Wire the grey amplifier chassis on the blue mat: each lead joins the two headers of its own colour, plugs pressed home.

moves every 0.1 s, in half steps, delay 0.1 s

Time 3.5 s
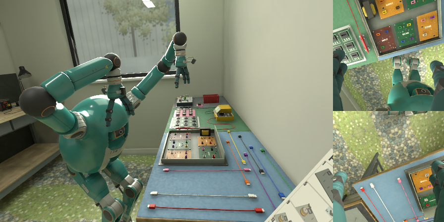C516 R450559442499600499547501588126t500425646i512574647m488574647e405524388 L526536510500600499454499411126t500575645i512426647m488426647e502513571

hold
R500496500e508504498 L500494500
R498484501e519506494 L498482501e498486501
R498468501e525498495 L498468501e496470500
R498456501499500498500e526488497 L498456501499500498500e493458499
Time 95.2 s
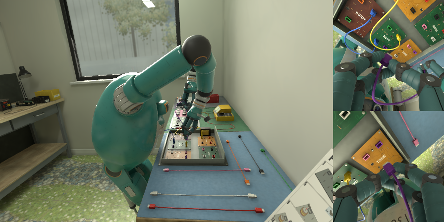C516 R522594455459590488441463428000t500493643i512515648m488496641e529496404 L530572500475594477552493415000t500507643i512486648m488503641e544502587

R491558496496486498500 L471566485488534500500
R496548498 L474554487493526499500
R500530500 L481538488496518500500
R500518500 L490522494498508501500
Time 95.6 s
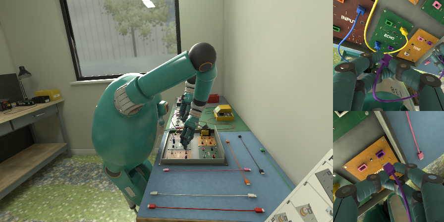C516 R520605454462591481448462423000t500493643i512515648m488496641e534501410 L523586496470592477529486405000t500507643i512486648m488503641e550510581

hold
hold
L500500500500500500500
R500502500
R500508500495500498500
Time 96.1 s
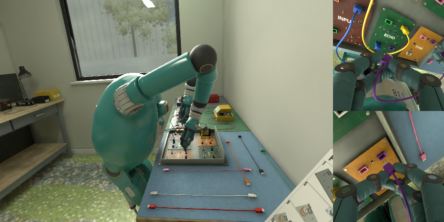C516 R520607454462591481448463423000t500493643i512515648m488496641e535503411 L522588496469592477527486405000t500507643i512486648m488503641e552512580

R498516501487498498500
R499520503487496498500
R499520503490498499500
R500518500
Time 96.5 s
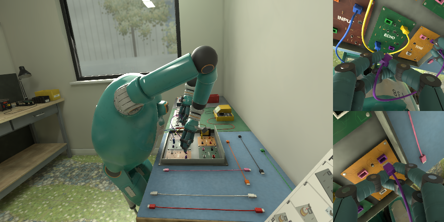C516 R520610454463590475449458425000t500493643i512515648m488496641e537504417 L522588496469592477527486405000t500507643i512486648m488503641e552512580

R499516498498500501500
R500514500
R500512500
R500512500
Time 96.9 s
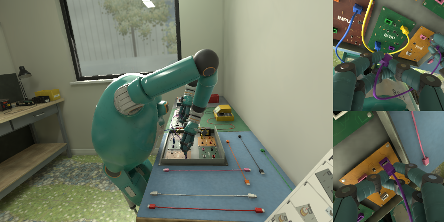C516 R520613454463589473449456426000t500493643i512515648m488496641e539507419 L522588496469592477527486405000t500507643i512486648m488503641e552512580

R500514500
R500518500
R500522500
R500522500
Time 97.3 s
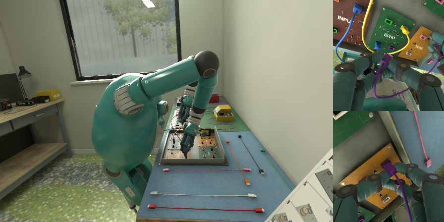C516 R520615454463589472449456426000t500495642i512516648m488496641e540508420 L522588496469592477527486405000t500507643i512486648m488503641e552512580

R499526498t500523486i500467484
hold
hold
hold
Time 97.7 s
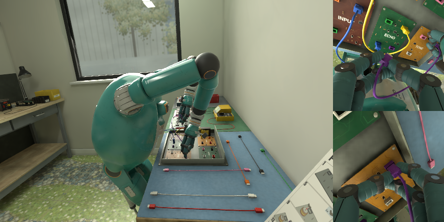C516 R521617455463589472449456426000t500499639i512520649m488497641e540510421 L522588496469592477527486405000t500507643i512486648m488503641e552512580

R495512496
R495508496
R495502496
R495498496t500519488i500467485m500488493
R496498498t500512493i500472488m500496497
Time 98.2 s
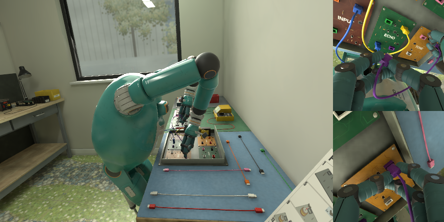C516 R521616454463589472449456426000t500498640i512519649m488496641e540509420 L522588496469592477527486405000t500507643i512486648m488503641e552512580

R496498498t500497501i500487494m500510503
R496496498t500485505i500498498m500520506
R497492499t500483505i500499497m500520505e496488500
R498484501t500482505
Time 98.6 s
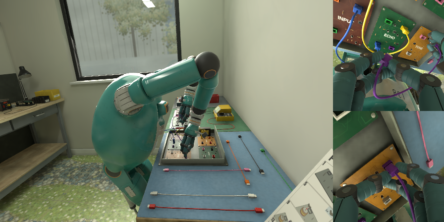C516 R520616454463589473449456426000t500495641i512518648m488501642e540509420 L522587496469592477527486405000t500507643i512486648m488503641e552512580

R503474501t500491502
R522466494t500491501i500507499m500510501
R547454485500504500500t500495500 L501500497
R560444473503518501500i500507501m500507500 L499502489504500500500
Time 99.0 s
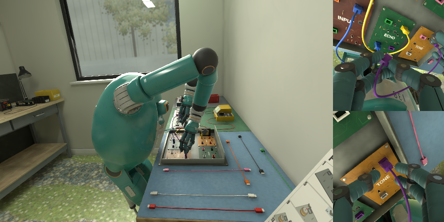C516 R522610454463589473449456426023t500478646i512519646m488518647e538505418 L522588496469592477527486405000t500507643i512486648m488503641e551512580

R570436461504534502500i500503501 L497506479508500498500
R577440445506550503500 L495510471512500498500
R581452436508564502500e456494419 L496512468517500497500
R581468431509570500500e460506426 L492514465520500498500
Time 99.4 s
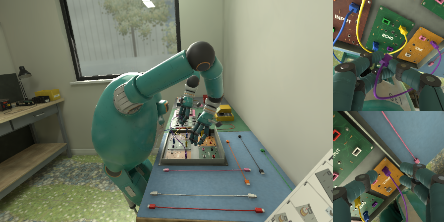C516 R537597446457589485433458439034t500474646i512525647m488525647e531501403 L522589492470594482527491404000t500507643i512486648m488503641e554511572

R576482432509568500500e466514436 L487516466523500496500
R571492434509568500500 L484522468525500495500
R569496435508570498500 L480526470527500494500
R566504437507570496500 L476532477528500496500
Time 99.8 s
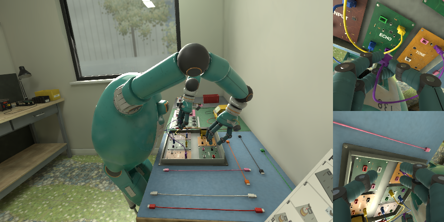C516 R553592431458589515410461479034t500474646i512525647m488525647e523503389 L519592485472596498527506404000t500507643i512486648m488503641e556509552

R565500440508570493500 L473530481528500496500
R562500439508570493500e470524455 L471530489524500498500
R562500439506570494500e471522461 L471530493520500498500
R563500441505570493500 L474528499515500498500
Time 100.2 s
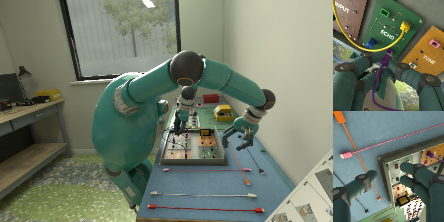C516 R568592418476589539410464526034t500474646i512525647m488525647e517508379 L514599481474595518527525407000t500507643i512486648m488503641e555511533

R566498442504568491500 L479522500510500497500
R567502439502570492500 L481520504
R568504438502570492500 L483518503
R573514433501570490500 L488514502
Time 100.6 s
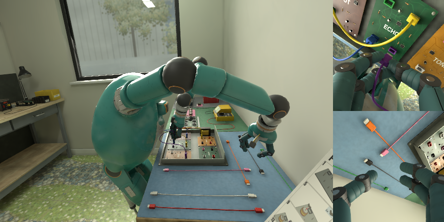C516 R583593405504588547434468567034t500474646i512525647m488525647e512511373 L509605481476594526528532409000t500507643i512486648m488503641e553514524

R576526432500568491500e507524496 L489510501
R573540438499558494500
R563552446499546494500 L500502500
R550558458498526497500
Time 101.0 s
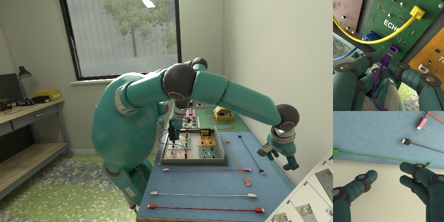C516 R599598390531587538472470591034t500474646i512525647m488525647e513516373 L506607482476594526528532409000t500507643i512486648m488503641e553515523

R538556469499508498500
R526548481
R515536487
R509518495
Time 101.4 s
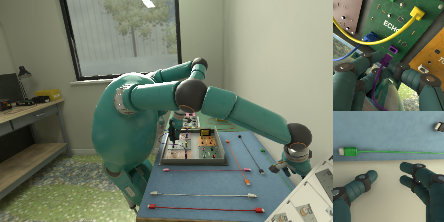C516 R608610383536587533482471594034t500474646i512525647m488525647e520527376 L507607482476594526528532409000t500507643i512486648m488503641e553515523

hold
hold
hold
R499500498 L499504498506500499500
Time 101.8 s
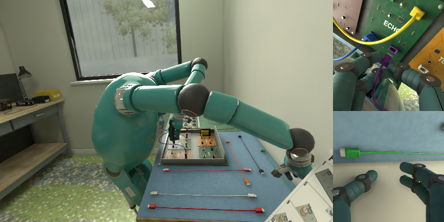C516 R609612382537587533482472594034t500474646i512525647m488525647e521529377 L507607482476594526528532409000t500507643i512486648m488503641e553515523

L498510497512500498500
L498512497515500498500
L498510497515500498500
L501512497511500499500
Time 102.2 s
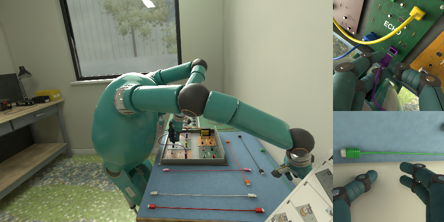C516 R609612382537587533482472594034t500474646i512525647m488525647e521529377 L506609481477592532528538412000t500507643i512486648m488503641e552517518

L501514497506500499500
L500514500
L499512498
L500510500500500500500
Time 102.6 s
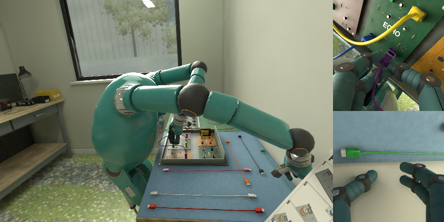C516 R609612382537587533482472594034t500474646i512525647m488525647e521529377 L506611481478590538528543414000t500507643i512486648m488503641e550520514

L500510500
L500512500
L500514500
L501518502
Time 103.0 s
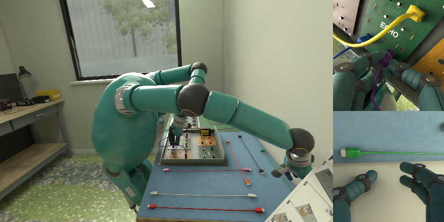C516 R609612382537587533482472594034t500474646i512525647m488525647e521529377 L506613481477590538528543414000t500507643i512485648m488504641e550521514

L499520503
L499522503
L499526503
Lt500476485
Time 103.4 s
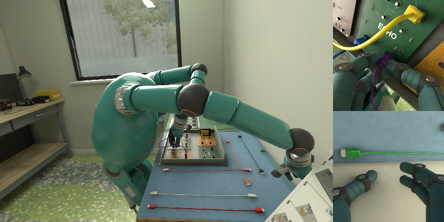C516 R609612382537587533482472594034t500474646i512525647m488525647e521529377 L506615481478590538529543415000t500504641i512483648m488503641e550523513

hold
hold
hold
R496508498 L498512505
R493518492 L498508505
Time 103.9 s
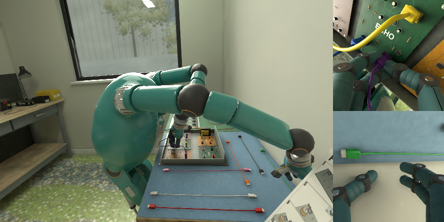C516 R609612382537587533482472594034t500474646i512525647m488525647e521529377 L507616480478590538529543414000t500502640i512481649m488503641e550523513

R493524492 L498504504
R497524495 L498500504t500479487i500533484m500512493
R500518500 L498498504t500487492i500528487m500505497
R498514501 L498496504t500503501i500513494m500490503
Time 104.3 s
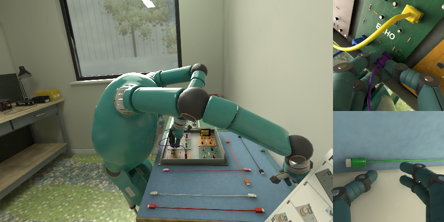C516 R608617380537587533482472594034t500474646i512525647m488525647e521532376 L507616481478590538529543414000t500503641i512482649m488504641e550523513

R494508501 L498494504t500514504i500502497m500480505
R488502502 L498492501t500516505i500500498m500478506
R479500500 L500484500t500516505i500500498m500481505
R471500502 L503474498t500509502i500500498m500490502
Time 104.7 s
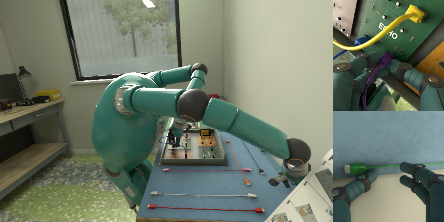C516 R606619381537587533482472594034t500474646i512525647m488525647e520533375 L506614481478590538528543414010t500513644i512482647m488490645e551522514

R463500503 L523464496t500507500i500495498m500493500
R456500504 L542458497t500504499i500494500
R450500505498500501500 L546452499i500495501
R445500504 L538450499e499464523
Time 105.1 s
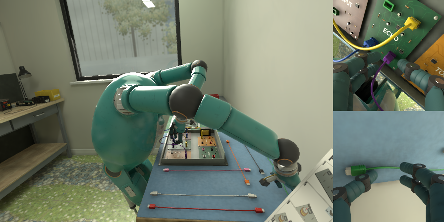C516 R598618381537587533482472594034t500474646i512525647m488525647e514528371 L511607481478590538529543414028t500524646i512479646m488478647e551518517

R442500503 L522466499e497476511
R445502504
R450504505
R456502504
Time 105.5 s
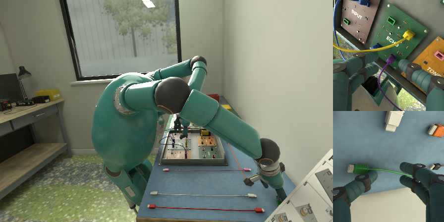C516 R586618382537587533482472594034t500474646i512525647m488525647e505522366 L516600481478590538528543414031t500525645i512477647m488477646e551513521

R465502504t500499500
R473502501
R487492501
R497484499500498500500t500504500i500495500m500496500e491500496
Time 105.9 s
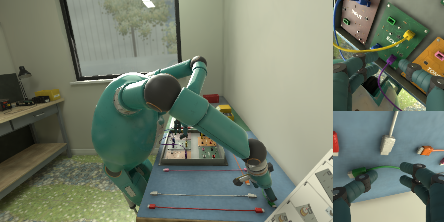C516 R579618383537587533482472594034t500474646i512525647m488525647e500520363 L516600481478590538528543414031t500525645i512477647m488477646e551513521

R503482498497488502500t500505500m500495500
R501484497492478507500t500505500i500495500m500495500
R503486498487466510500t500502500i500499500m500498500
R503490494484458512500t500507498i500494499m500495499
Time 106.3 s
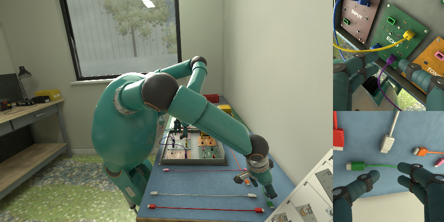C516 R578615383532589533474474593026t500478646i512521647m488521647e499519363 L516600481478590538528543414031t500525645i512477647m488477646e551513521

R503494489481450511500t500502500i500497500m500498500
R502498487478442510500t500507498i500494498m500495498
R502502487475438509500t500499501i500500501m500501500
R504502486473440506500i500501501m500500501
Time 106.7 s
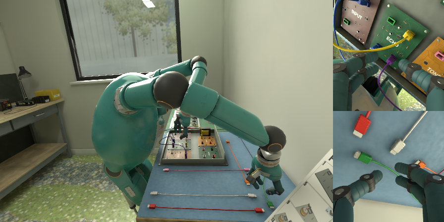C516 R578614381512595528443483580018t500483645i512517646m488518646e507520367 L516600481478590538528543414031t500525645i512477647m488477646e551513521

R503502485472442504500t500497501i500502501m500501501
R501502486475446500500
R500504488478454498500e510488513
R500504488482460496500e506494506
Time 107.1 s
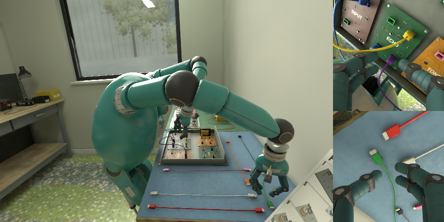C516 R578614377500599512414494550019t500481645i512518647m488518647e513519372 L516600481478590538528543414031t500525645i512477647m488477646e551513521

R501502490486468496500e495504496
R499502489489478497500e494504494
R499500494495490498500
R500500500
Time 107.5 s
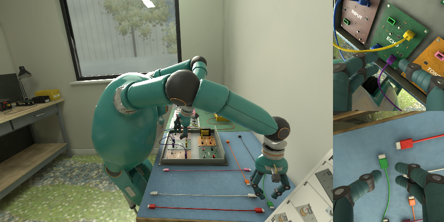C516 R578614374500600501404500528020t500481645i512518647m488518647e513519372 L516600481478590538528543414031t500525645i512477647m488477646e551513521

R500500500500500500500
hold
R500502500500498500500
R503506498500494500500
R506512494500490500500
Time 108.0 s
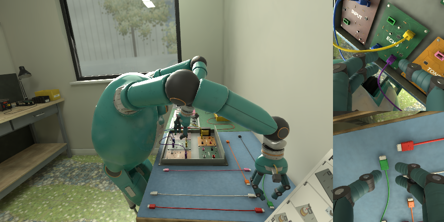C516 R578614374500600500403500526020t500481645i512518647m488518647e513519372 L516600481478590538528543414031t500525645i512477647m488477646e551513521

R507516492500486500500
R507518492500484500500
R504520495500488500500
R503518498
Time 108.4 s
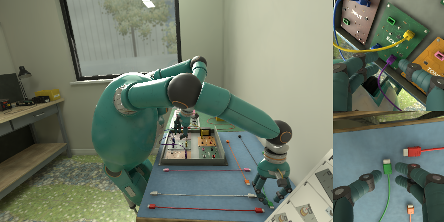C516 R580618373500600500401500516020t500481645i512518647m488518647e515522373 L516600481478590538528543414031t500525645i512477647m488477646e551513521

R500516500500498500500
R500512500
hold
hold
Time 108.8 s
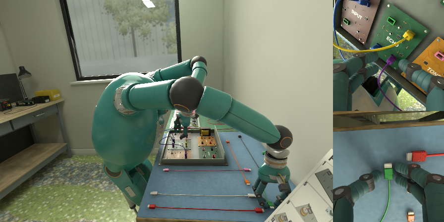C516 R580621372500600500401500514020t500481645i512518647m488518647e516524373 L516600481478590538528543414031t500525645i512477647m488477646e551513521

Rt500504500i500496500m500496500
Rt500505500i500495500m500495500
hold
Rt500505500i500495500m500495500
Rt500502500i500494500m500498500
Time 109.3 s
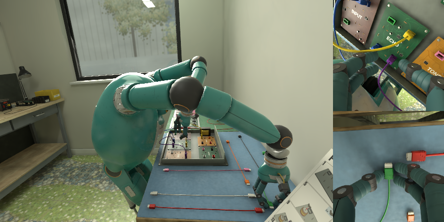C516 R580621372499600500401499514014t500485645i512517647m488515647e516524373 L516600481478590538528543414031t500525645i512477647m488477646e551513521

R502506499t500499500m500500499
Rt500499500i500493500
Ri500493499
Ri500493499
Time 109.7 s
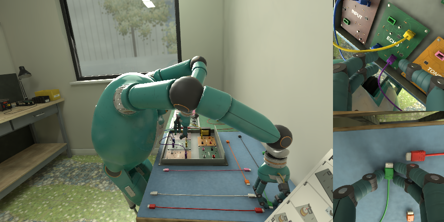C516 R580620372499600500401499514013t500485646i512516647m488514646e516524373 L516600481478590538528543414031t500525645i512477647m488477646e551513521

Ri500492499m500501501
hold
hold
Ri500491499
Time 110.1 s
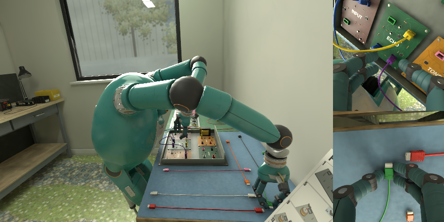C516 R580620372499600500401499514014t500485646i512516648m488515647e516524373 L516600481478590538528543414031t500525645i512477647m488477646e551513521

hold
hold
Ri500490498
hold
